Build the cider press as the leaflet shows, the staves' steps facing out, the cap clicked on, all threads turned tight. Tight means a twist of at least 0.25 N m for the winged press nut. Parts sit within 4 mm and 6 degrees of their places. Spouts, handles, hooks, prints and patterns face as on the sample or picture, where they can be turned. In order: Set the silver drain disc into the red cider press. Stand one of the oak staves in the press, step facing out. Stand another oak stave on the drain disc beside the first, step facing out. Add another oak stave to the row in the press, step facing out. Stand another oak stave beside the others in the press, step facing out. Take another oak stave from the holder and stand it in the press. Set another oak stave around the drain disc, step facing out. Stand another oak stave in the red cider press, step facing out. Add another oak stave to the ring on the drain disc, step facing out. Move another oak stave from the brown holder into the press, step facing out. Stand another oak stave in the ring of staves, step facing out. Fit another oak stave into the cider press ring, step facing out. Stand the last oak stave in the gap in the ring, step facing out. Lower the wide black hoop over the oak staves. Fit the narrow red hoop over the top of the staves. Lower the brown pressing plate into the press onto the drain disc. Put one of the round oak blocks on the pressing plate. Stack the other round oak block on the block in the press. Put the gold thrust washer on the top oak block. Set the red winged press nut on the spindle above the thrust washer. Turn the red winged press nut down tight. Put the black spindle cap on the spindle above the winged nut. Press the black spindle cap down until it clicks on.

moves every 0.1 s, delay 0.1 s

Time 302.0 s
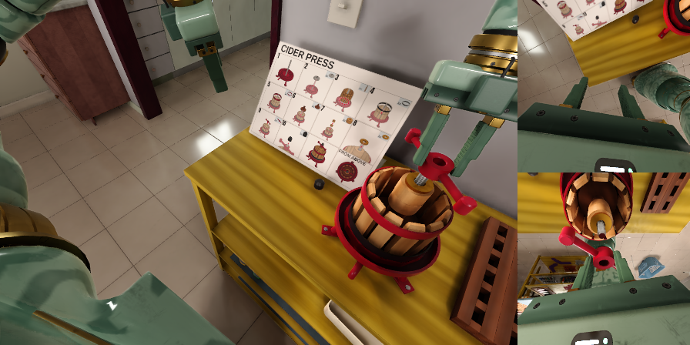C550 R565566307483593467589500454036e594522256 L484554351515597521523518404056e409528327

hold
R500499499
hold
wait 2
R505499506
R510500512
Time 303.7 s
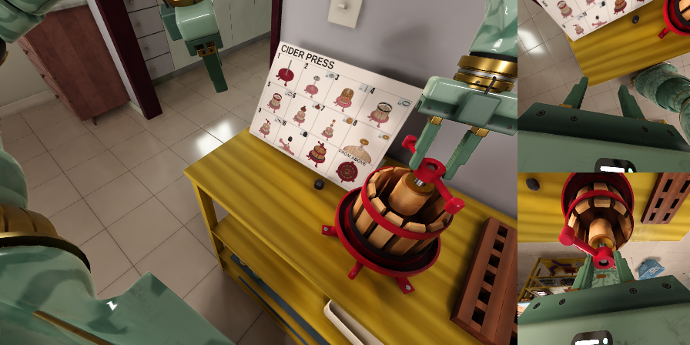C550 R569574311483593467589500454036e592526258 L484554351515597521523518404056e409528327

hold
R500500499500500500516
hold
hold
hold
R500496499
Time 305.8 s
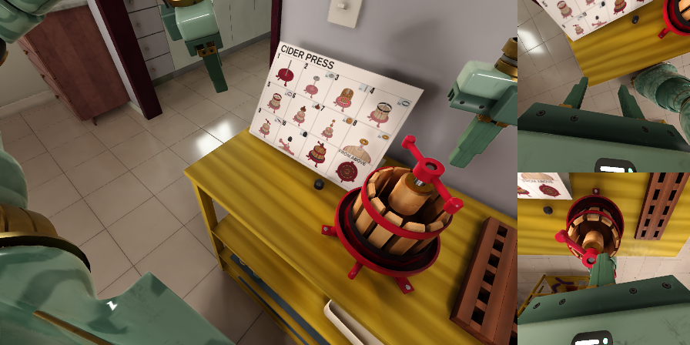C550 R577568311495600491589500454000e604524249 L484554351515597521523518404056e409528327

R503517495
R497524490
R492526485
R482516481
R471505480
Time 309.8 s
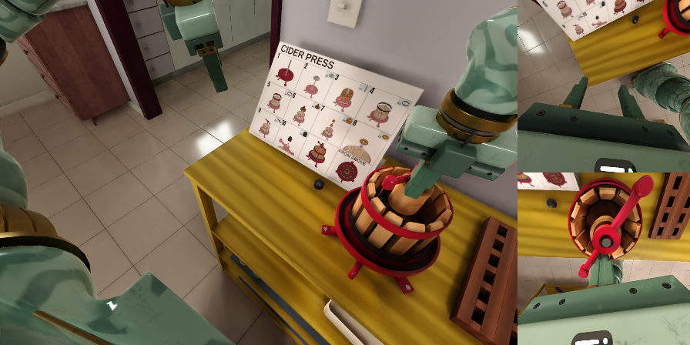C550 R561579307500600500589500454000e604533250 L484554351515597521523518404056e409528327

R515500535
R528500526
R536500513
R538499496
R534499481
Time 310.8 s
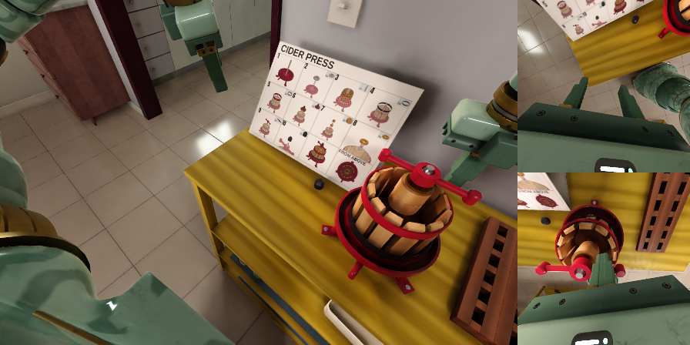C550 R578579307500600501589500454000e610532243 L483554351515597521523518404056e409528327

R461499495
R464499512
R471499525
R485499535
R498500536
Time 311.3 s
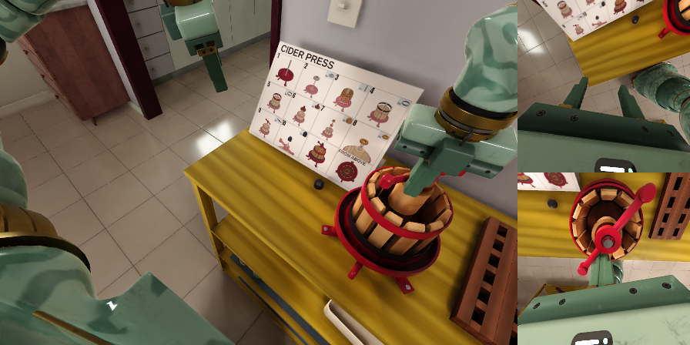C550 R560579308500600500589500454000e603532251 L484554351515597521523518404056e409528327

R503500524
hold
hold
hold
R514500509
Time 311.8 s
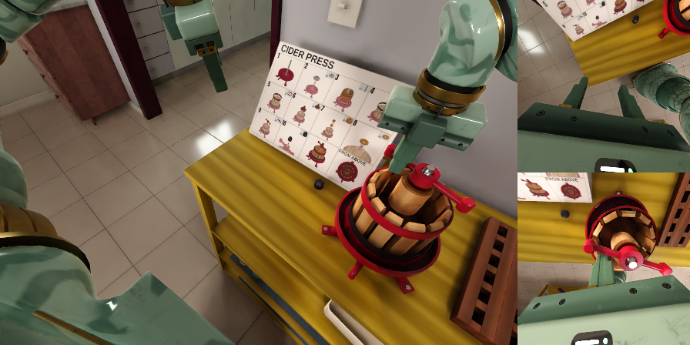C550 R560579318500600500589500454000e597531256 L484554351515597521523518404056e409528327

R528500517
R537500510
R538499496
R532499480
R523499469e529505474
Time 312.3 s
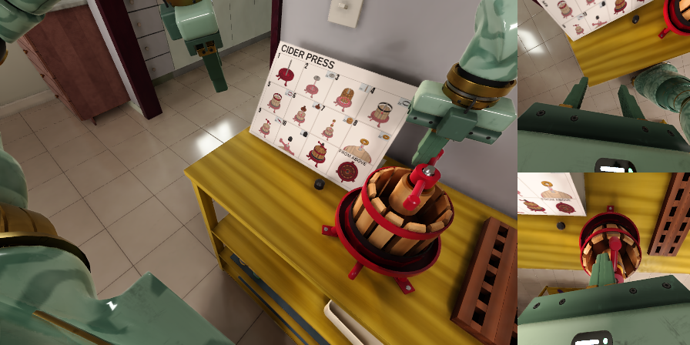C550 R574579321499600500589500454000e600530253 L484554351515597521523518404056e409528327

R507499463e527506473
R492499462
R477500469
R467499480
R462500496
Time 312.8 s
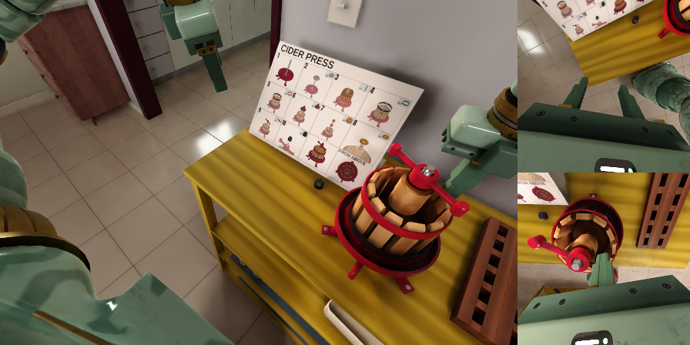C549 R573579303500600501589500454000e611533243 L483554351515597521523518404056e409528327

R463500511
R471500524
R483499533
R500499537
R515500535
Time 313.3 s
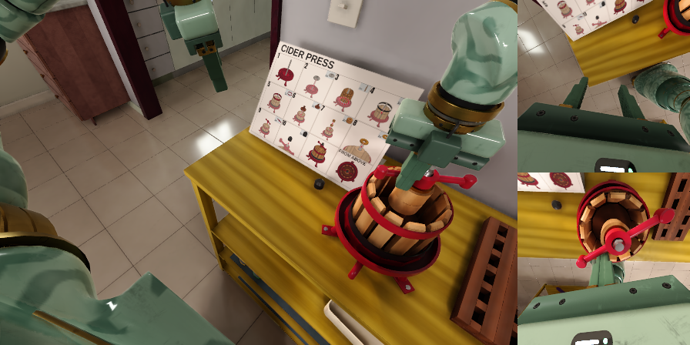C550 R559579312500600500589500454000e601532253 L483554351515597521523518404056e409528327

R528500525
R535500513
R538499497
R534499484
R523499480
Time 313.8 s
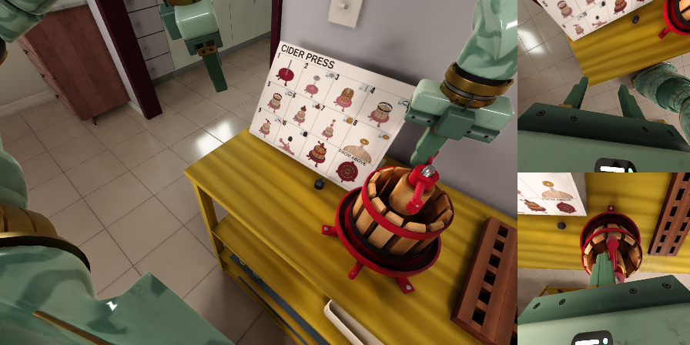C550 R573579321500600500589500454000e599530254 L483554351515597521523518404056e409528327

R512499482
R504499489
hold
hold
hold
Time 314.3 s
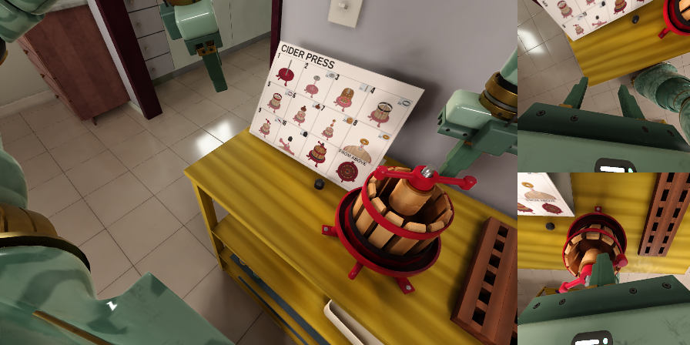C550 R580579314500600500589500454000e606530247 L483554351515597521523518404056e409528327

R500500492
R500500486
R501500487
hold
hold
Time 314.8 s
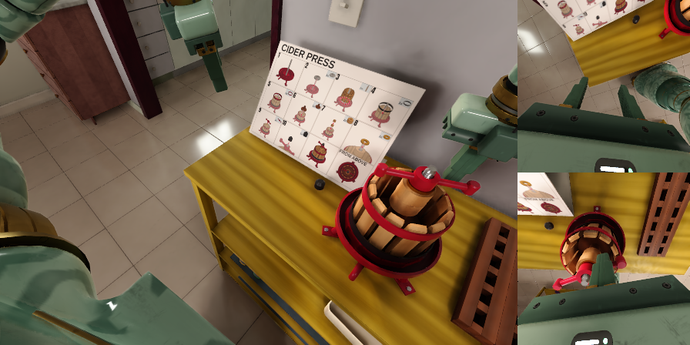C550 R580579312500600502589501454000e608530244 L483554350515597521523517404056e409528326

R498499491
R498498492
R499492498
R500485504
R500482505
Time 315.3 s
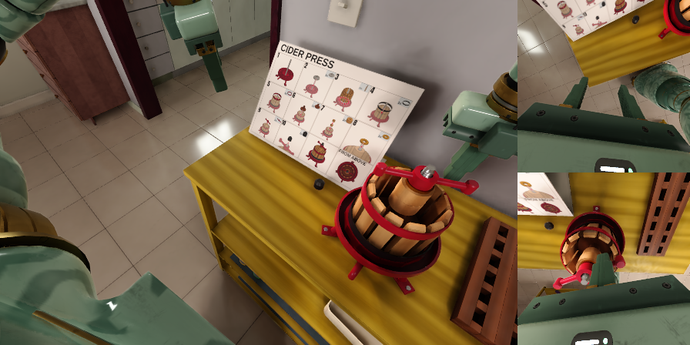C550 R580577313500600501589501454000e608530245 L483554351515597521523518404056e409528327

R500486503
R500492501
hold
R500499499
hold
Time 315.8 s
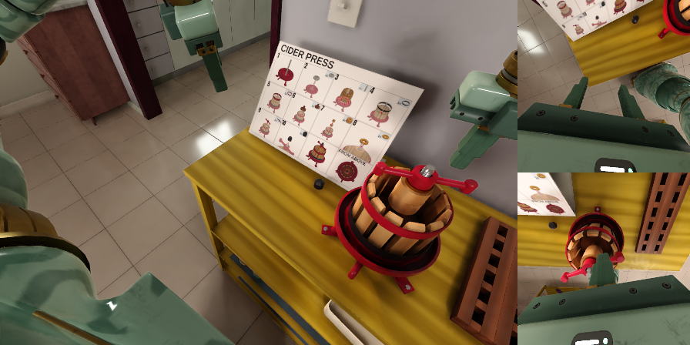C550 R580572314500600500589500454000e606526247 L483554351515597521523518404056e409528327

R500498500 L501501500500500500487
R500488500501500499500 L508507500499498500500
R502477497502499499500e500490498 L516514500498496501500
R510472485504497499500 L525522500497493501500
R521473472505496498500 L533529500497491501500
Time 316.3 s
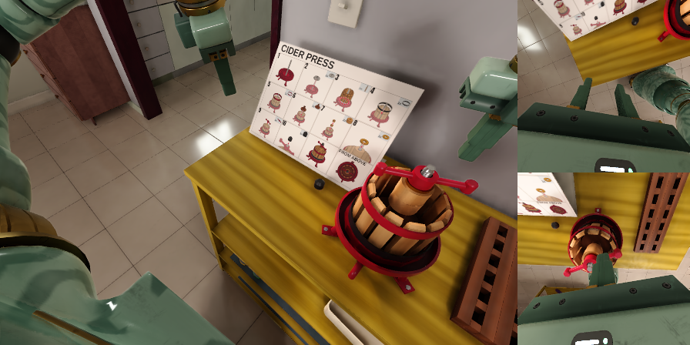C550 R581566313501600502589500455000e606524247 L488558351513597520526516405043e412528329

R529480461505496498500 L537532499497491501500
R531487456505497498500 L538533500496491501500
R532492455505497498500 L538534500496490501500
R532494454505496498500 L538535501496490501500
R532495453504496498500 L539535500496490500500
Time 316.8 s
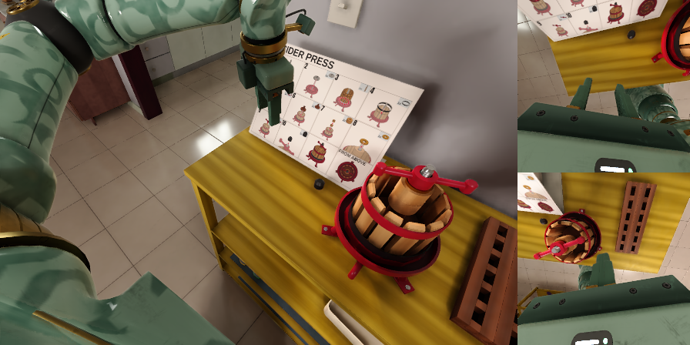C550 R596557293504599512592501461000e620521224 L508576351507599514543510410043e431534337

R532495453504497498500 L539534500496490500500
R532494454504497498500 L538534501497490501500
R532494455504496498500 L538534501497490501500
R529495459504497498500 L538535501496490500500
R524496465503498498500 L537535501496490500500
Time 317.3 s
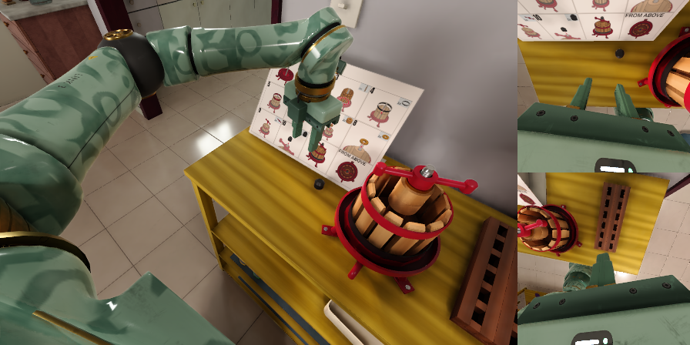C549 R613555268507597521594501467000e627524193 L529595352503600508559504419043e453544339

R517497475502498498500 L535538501496490501500
R510498485 L531539500497490501500
R505499493 L520539500497491501500
R501500498500500500500 L508537500498493501500
L502527501499496500500
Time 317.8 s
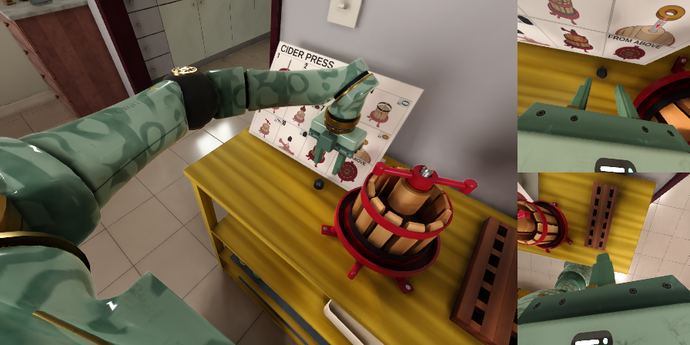C550 R620554259508597524595500469000e626527179 L544616352500600500572500430043e473555334

R499499499 L500516500
L499507500
L499503500
hold
hold
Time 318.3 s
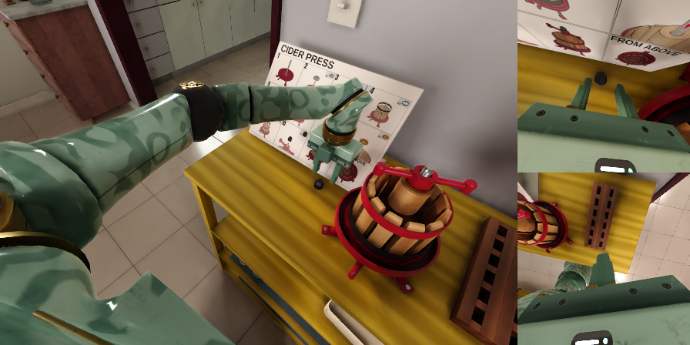C550 R620554259508597524595500469000e626527179 L544622352500600500573500432043e475560332

hold
L498504501e499506499
L496509502
L496514502
L497516501
L498515500
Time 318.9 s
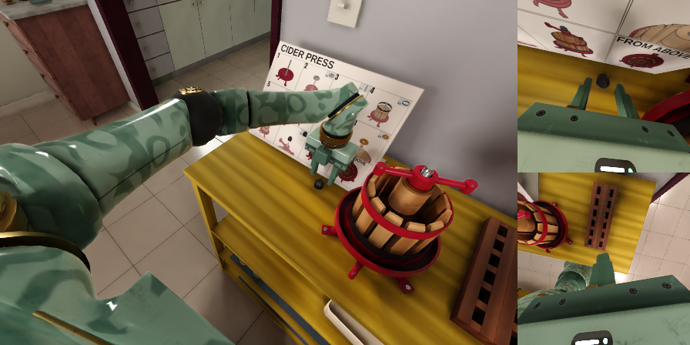C550 R620554259508597524595500469000e626527179 L543626353500600500573500432043e474562332

L499512500
L500507500
L500502500
hold
hold
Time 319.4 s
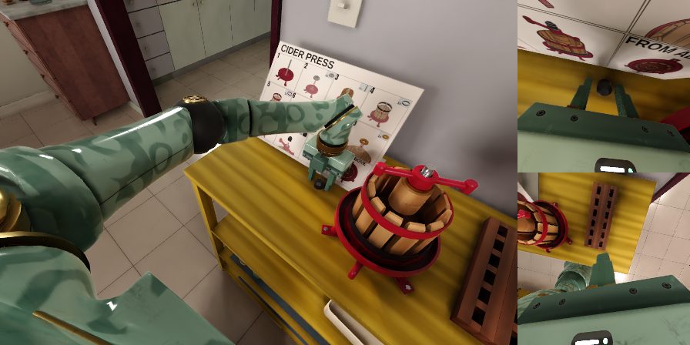C550 R620554259508597524595500469000e626527179 L543631353500600500573500432043e474565331

L500500500
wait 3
L500497500
L501496500
hold
L500498500
hold
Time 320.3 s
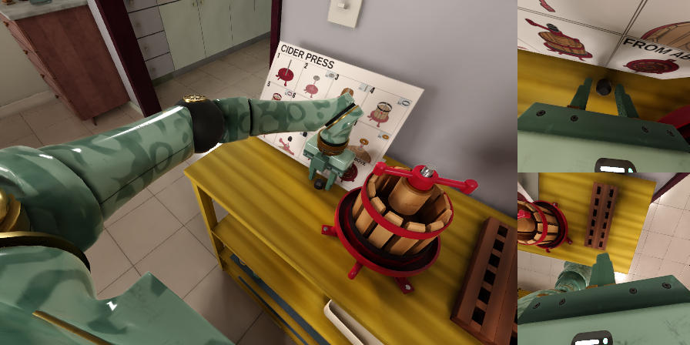C550 R620554259508597524595500469000e626527179 L543631353500600500573500432043e475565331

hold
L500500500500500500460
L500500500500500500460
L500500499500500500460
L499499499500500500490
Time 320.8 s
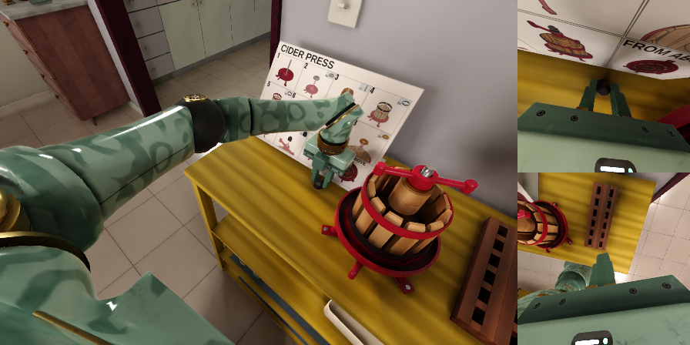C550 R620554259508597524595500469000e626527179 L543630353500600500573500432025e475565331

L499498500500500500490
L500492500500500500490
L500484500
L500473500
L499462500500502500500
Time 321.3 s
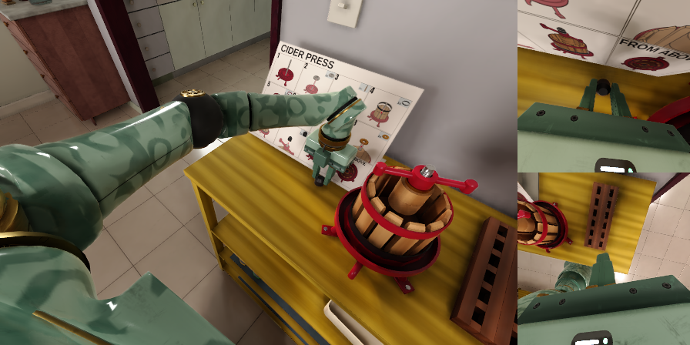C550 R620554259508597524595500469000e626527179 L543626353500600500573500432025e474563331

L499454500500503500500
L500450499500504500500
L500448499500504500500
L500448499499504500500
L501448497499505501500
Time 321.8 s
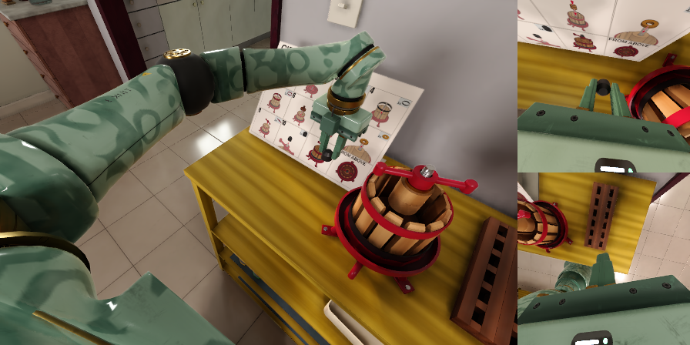C550 R620554259508597524595500469000e626527179 L543600353501600500569500428025e472549335

L504449492500505501500
L509453483500505500500e509475497
L513458475500505500500
L517466468500505500500
L520474461500505500500
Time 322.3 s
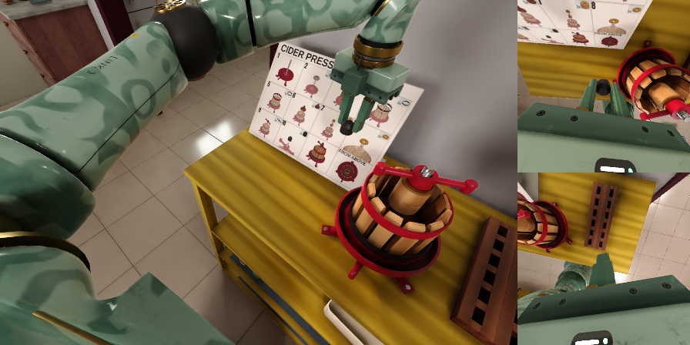C550 R620554259508597524595500469000e626527179 L547575345500600500562500421025e476534334

L522482457500505500500
L523488456499504500500
L521491459499504500500
L519492463500503500500
L514493472500502500500
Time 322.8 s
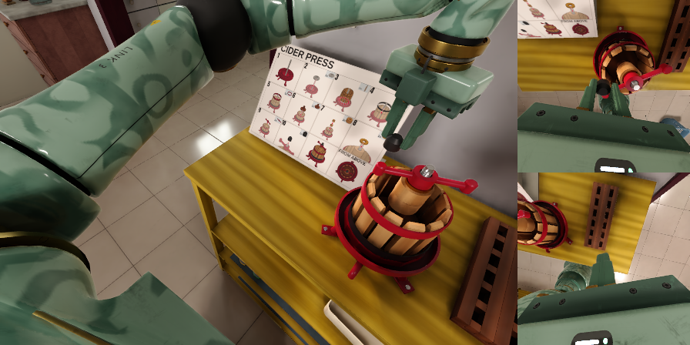C550 R620554259508597524595500469000e626527179 L559568323500600500555500417025e487528329

L509495481500502500500
L505497489
L502499495
L501499498
hold
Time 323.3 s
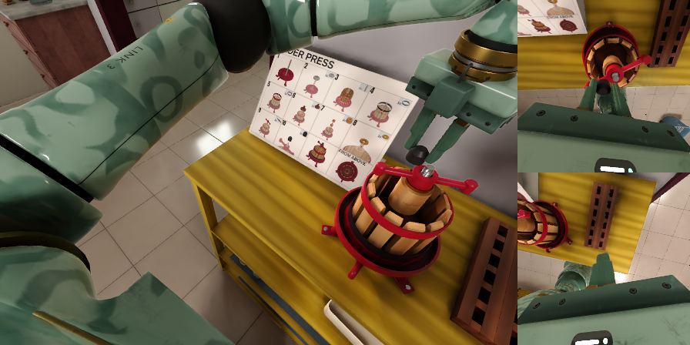C550 R620554259508597524595500469000e626527179 L563566315500600500553500416025e493526325

hold
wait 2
L506500496500500499500
L512501493
L512504492
L509506494
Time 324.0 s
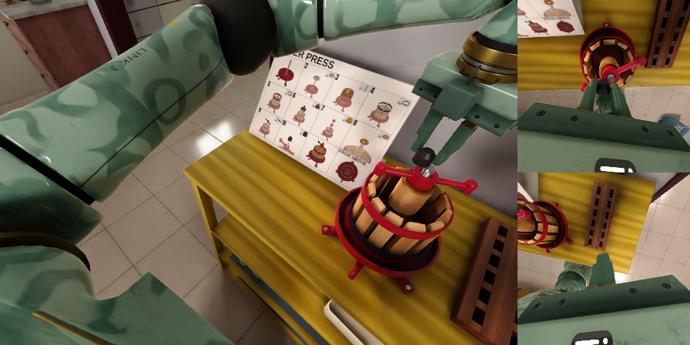C550 R620553259508597524595500469000e626527179 L566566314500600500553500415025e495526323

L504507497e505509498
L501508499
L500510500
L500512500500500500500
L501511501
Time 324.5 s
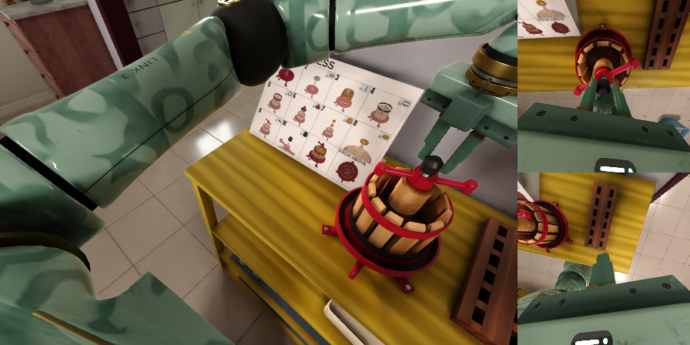C549 R620553259508597525595500469000e626527179 L568569312501600500553500415025e498529322

L500507500
hold
hold
L499506499
L499508500
L499510500
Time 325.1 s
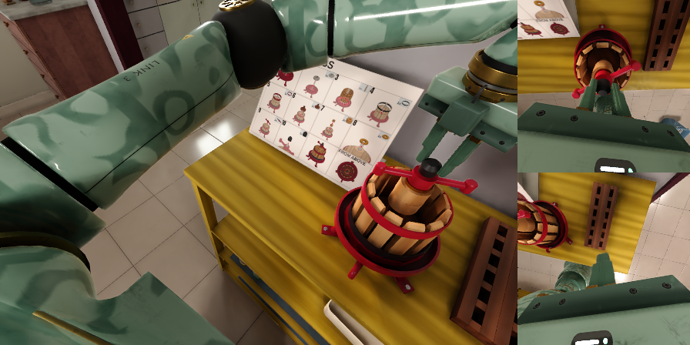C549 R620554259508597524595500469000e626527179 L568570313501600501554500416025e497530322

L499513500
L499515499
L499516499
hold
L498516499
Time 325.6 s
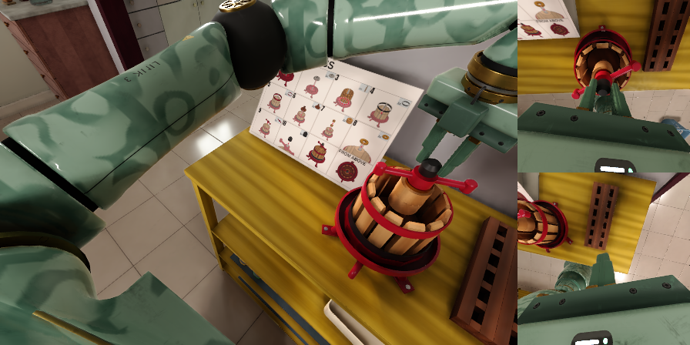C549 R620554259508597525595500469000e626527179 L569571313502600501554500416025e498530323

hold
hold
L498513499
L498509499
L498505499
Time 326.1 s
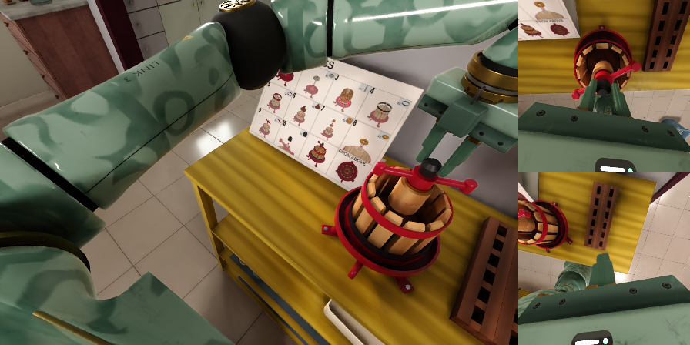C549 R620554259508597525595500469000e626527179 L569571313502600501554500416025e497530323

L498501499
L498499499
L498499499
L498499499
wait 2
L498496499
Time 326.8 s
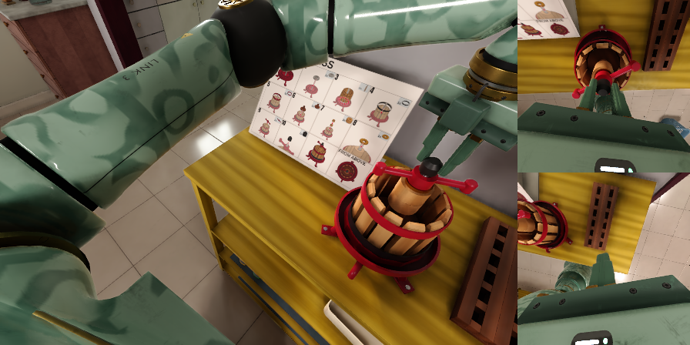C550 R620553259508597524595500469000e626527179 L568570313501600501554500416025e497529322

L498494499
L498493499
L499495500
L500498500
L500503500
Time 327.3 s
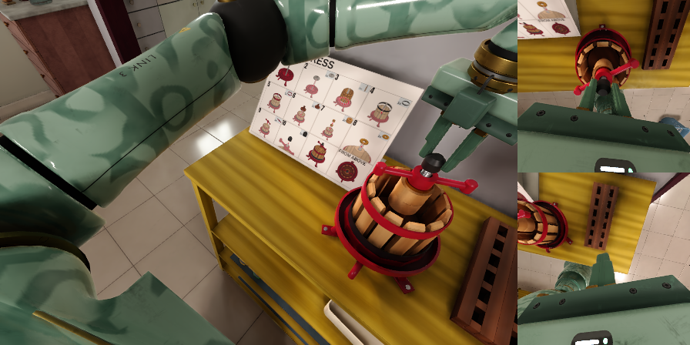C550 R620553259508597524595500469000e626527179 L568568312501600500553500415025e497528322

L499506500
L499507500
L499506500
L499505499
hold
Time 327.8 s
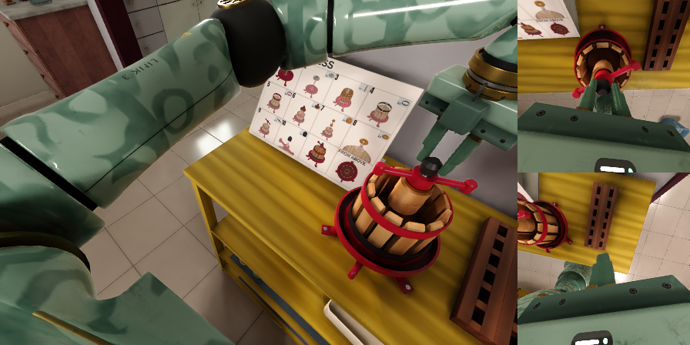C549 R620554259508597524595500469000e626527179 L568570313501600501554500416025e497529322

L498502499
hold
hold
L498502499500500501517
hold
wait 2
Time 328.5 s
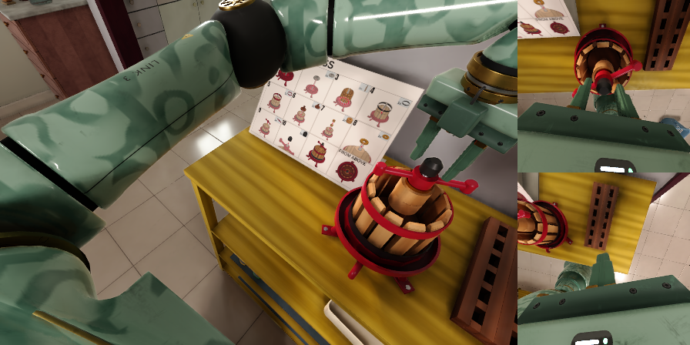C550 R620554259508597524595500469000e626527179 L568571312501600500554500416042e497530322

L500495499
L500488500
L500485500
L499485499
L499489499499500500500
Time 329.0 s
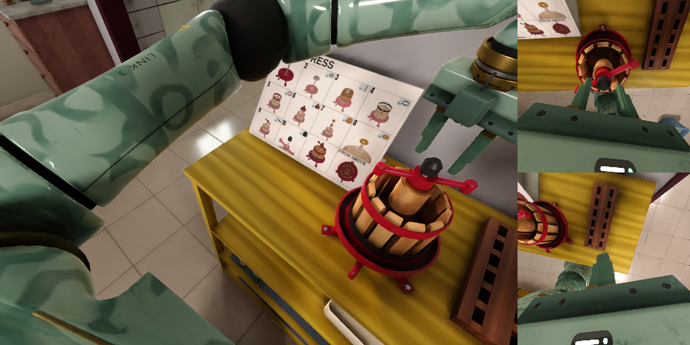C549 R620553259508597524595500469000e626527179 L568566312500600501554500416042e497527322

hold
L500499500
hold
hold
L499500500500500500460
L499500500500500500460
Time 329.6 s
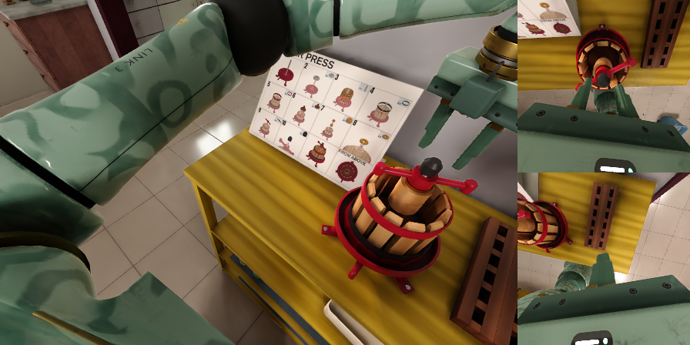C550 R620554259508597524595500469000e626527179 L568564312500600500554499416042e497525321

L500499500500500500460
L500499499
hold
hold
L499501500
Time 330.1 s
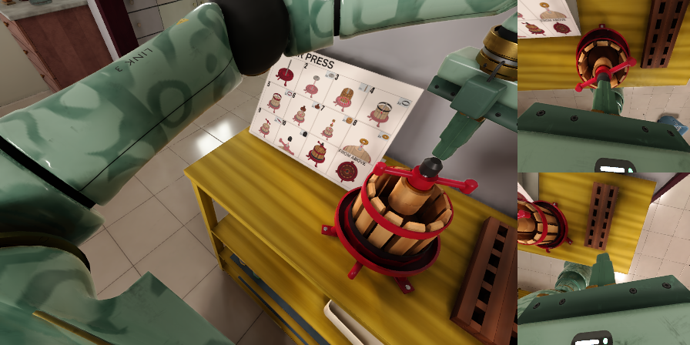C550 R620554259508597524595500469000e626527179 L568564312500600500554499416000e497525321

L499504500
L500506500
L500507500
L499508500
L499507500
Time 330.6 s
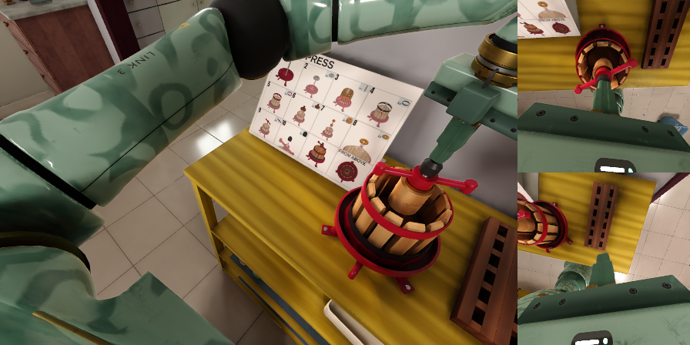C550 R620554259508597524595500469000e626527179 L568567312500600500554499416000e497527321

L499507500
L499507500500500501500
hold
hold
L500510500
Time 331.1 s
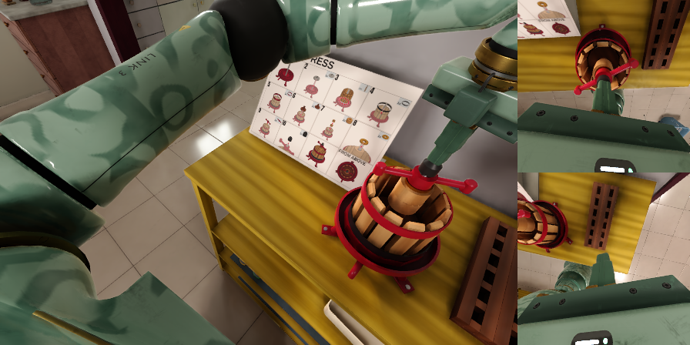C549 R620554259508597525595500469000e626527179 L568567313501600500553500416000e497527322

L500513500
L499515500
L499517500
hold
L501501501500500500510
L501501501500500500505
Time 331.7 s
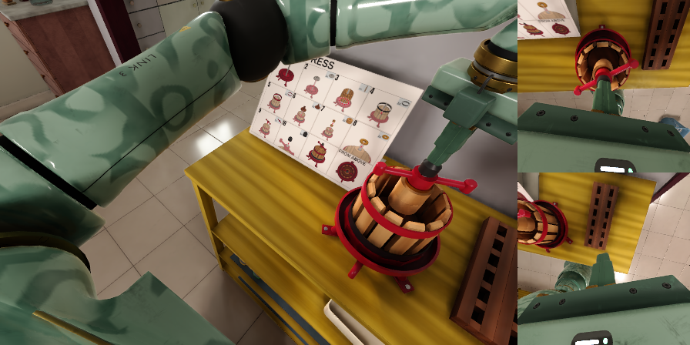C549 R620554259508597525595500469000e626527180 L569568313501600501553500416000e498528322

hold
hold
hold
L499500500
L498497499499500501500
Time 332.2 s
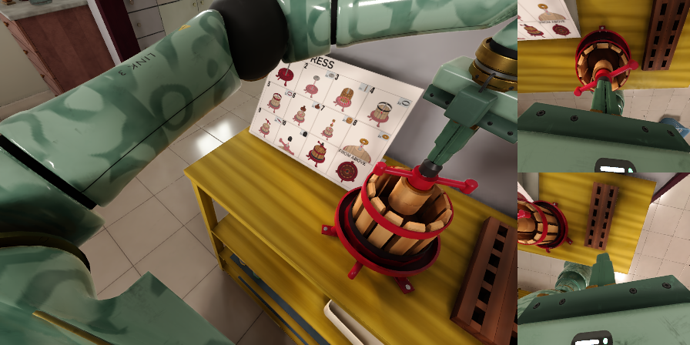C549 R620553259508597525595500469000e626527179 L569567313501600501553500415000e497527322

L498494499
L498492499
L498493499
L499496499
hold
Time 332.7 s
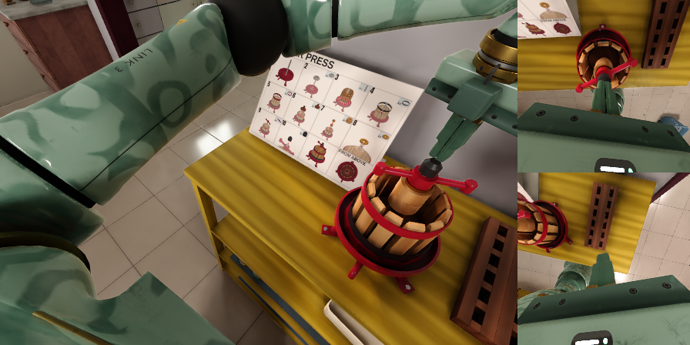C549 R620553259508597524595500469000e626527179 L568565313500600500553500416000e497525321

hold
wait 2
L499500500500500500540
L499500500500500500540
L500500500500500500531
hold
